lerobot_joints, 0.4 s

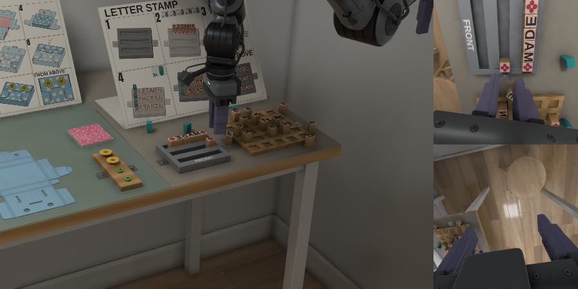R joints 44 -14 -15 63 1 -109 19, 617 -31 317, 0 0 -100, 0 -100 0, 94. L joints 31 53 -83 111 -57 -45 120, 243 234 64, 0 0 -100, 21 98 0, 24. Torso joints 772. Base. Camera -544 -1035 794, 47 75 -46, 86 -50 5
{"right_j1.pos": 43.7, "right_j2.pos": -14.3, "right_j3.pos": -15.1, "right_j4.pos": 63.1, "right_j5.pos": 1.3, "right_j6.pos": -108.6, "right_j7.pos": 19.5, "right_grip.pos": 100, "left_j1.pos": 31.0, "left_j2.pos": 53.0, "left_j3.pos": -83.1, "left_j4.pos": 111.2, "left_j5.pos": -56.5, "left_j6.pos": -44.8, "left_j7.pos": 119.8, "left_grip.pos": 25, "t1.pos": 771.9, "forward.pos": 0.0, "left.pos": 0.0, "turn_left.pos": 0.0}

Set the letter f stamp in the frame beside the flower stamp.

{"right_j1.pos": 43.7, "right_j2.pos": -14.3, "right_j3.pos": -15.1, "right_j4.pos": 63.2, "right_j5.pos": 1.3, "right_j6.pos": -108.7, "right_j7.pos": 19.5, "right_grip.pos": 100, "left_j1.pos": 36.2, "left_j2.pos": 50.1, "left_j3.pos": -84.4, "left_j4.pos": 104.6, "left_j5.pos": -57.6, "left_j6.pos": -39.8, "left_j7.pos": 97.7, "left_grip.pos": 25, "t1.pos": 771.9, "forward.pos": -0.1, "left.pos": 0.0, "turn_left.pos": 0.0}
